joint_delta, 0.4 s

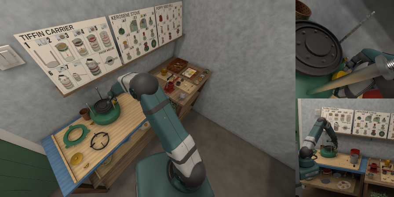R joints -31 43 91 9 -7, 616 345 106, 4 -6 -100, 81 59 0, 29, tips 15 16 124, 15 78 125, 7 43 74. Torso joints 624. Base. Camera 18 161 773, 65 -10 -75, -15 -99 0

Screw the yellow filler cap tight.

R500500500498492493t500505500i500495500m500500499 B500500500
